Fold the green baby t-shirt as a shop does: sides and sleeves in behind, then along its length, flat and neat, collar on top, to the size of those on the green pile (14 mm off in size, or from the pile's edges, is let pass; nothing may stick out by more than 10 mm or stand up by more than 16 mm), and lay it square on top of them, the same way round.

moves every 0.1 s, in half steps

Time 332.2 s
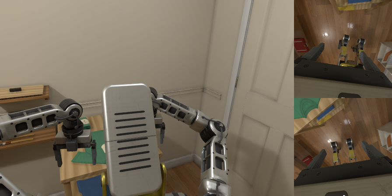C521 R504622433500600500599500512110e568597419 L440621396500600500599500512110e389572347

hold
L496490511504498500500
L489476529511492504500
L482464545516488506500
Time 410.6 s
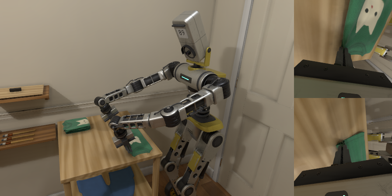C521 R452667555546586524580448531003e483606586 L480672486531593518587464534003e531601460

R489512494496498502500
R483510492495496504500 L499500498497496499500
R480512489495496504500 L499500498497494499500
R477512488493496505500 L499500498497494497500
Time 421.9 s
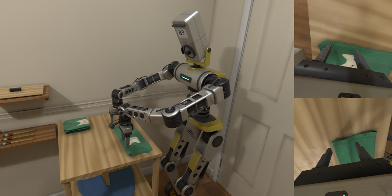C521 R454665553500600500590500544069e491611615 L473665496500600500459500591070e532600456

R498498494500482500500 L513498505
R499500492500478500500 L517500508
R499500492500474500500 L519500509
R499500492500474500500 L519500509
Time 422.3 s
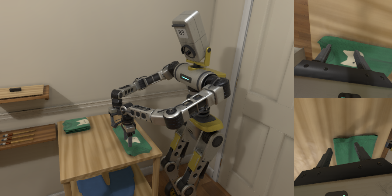C521 R453665551500600500580500559068e490611614 L476665497500600500459500591070e533601454

R499500492500472500500 L519500509
R500498491500470500500 L522498510
R498498490500468500500 L524498509
R498498490500466500500 L524498509
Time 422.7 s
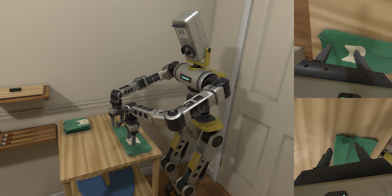C521 R453664549500600500564500577068e489610612 L481665499500600500459500591070e535602452

R498500490500466500500 L524498511
R500500489500466500504 L525498513e505498491
R500498489500464500500 L524500511e505498491
R498498490500464500497 L524498511e505500491
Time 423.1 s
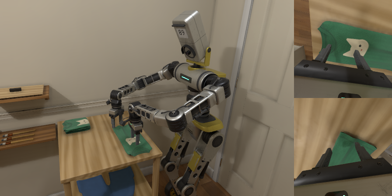C521 R452664547500600500541500591072e488609610 L487664502500600500459500591070e536602450

R498498490500464500500e491488493 L525498513
R498498490500464500500 L524498511
R498498490500464500500 L526498510
R500498489500466500500 L526498510
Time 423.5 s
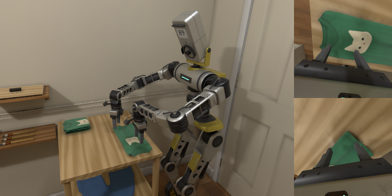C521 R452664545500600500518500598069e486607609 L492664504500600500459500591070e537602449

R498498490500466500500 L524498511
R498500490500466500500 L523500512
R499500492500468500504 L523500512
R499498492500470500500 L522498510
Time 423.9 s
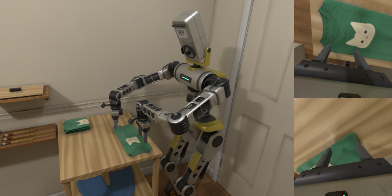C521 R452664543500600500489500599073e485606607 L498664507500600500459500591070e538604448

R499498492500470500497 L522498510
R499498492500472500500 L519498509
R499500492500476500500 L517498508
R499500494500478500500 L517498508
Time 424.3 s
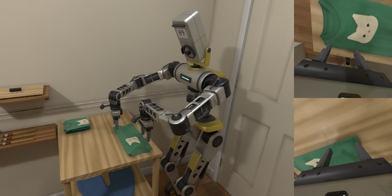C521 R451663541500600500471500596070e485606605 L501663509500600500459500591070e539604447

R499498494500480500500 L516500506
R499498494500482500500 L513500505
hold
R500500500500496500504
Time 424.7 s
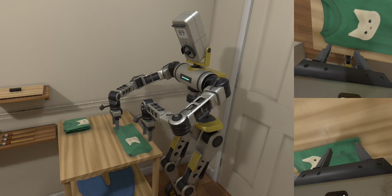C521 R451663540500600500459500591070e484605604 L504663510500600500459500591070e540605447

hold
R500500500500500500497
hold
hold
hold
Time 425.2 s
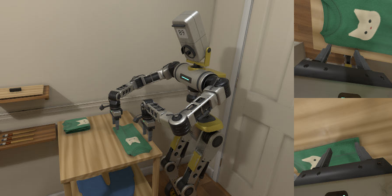C521 R451663540500600500459500591071e484605604 L504663510500600500459500591070e540605447

Re507516497
Re516536491
Re522544486
Re523544483
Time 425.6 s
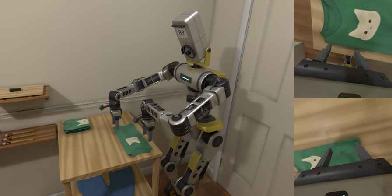C521 R451663540500600500459500591071e487611603 L504663510500600500459500591070e540605447

Re524544481
Re525544478
Re527540473
Re529538470
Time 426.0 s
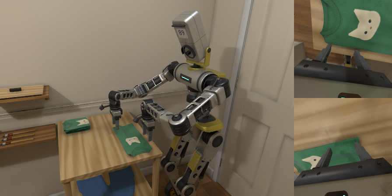C521 R451663540500600500459500591071e493621598 L504663510500600500459500591070e540605447

Re528536468
Re526530469
hold
hold
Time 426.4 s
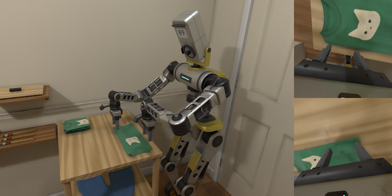C521 R451663540500600500459500591071e498627592 L504663510500600500459500591070e540605447

hold
R498508501 L501508502
R498516501 L501516502
R498524501 L501524502
